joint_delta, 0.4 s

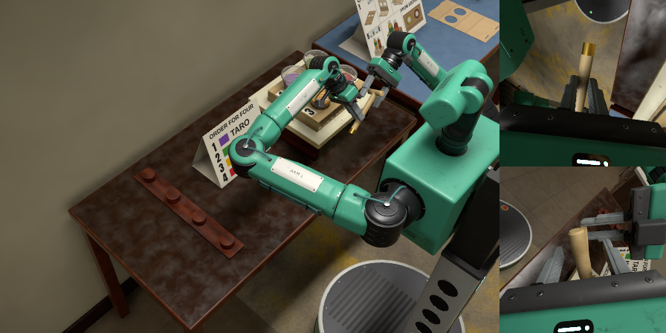R joints 38 45 -12 132 -65 87 -79, 390 -153 313, -12 84 -54, 53 51 68, 60. L joints 90 15 -77 103 -54 86 172, 382 -86 289, -54 -27 -79, 84 -23 -50, 17. Torso joints 610. Base. Camera -230 1053 1526, 44 -46 -77, -72 -69 0

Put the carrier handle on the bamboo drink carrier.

R497493488507484492504500 L500500500500500500500493 B500500500
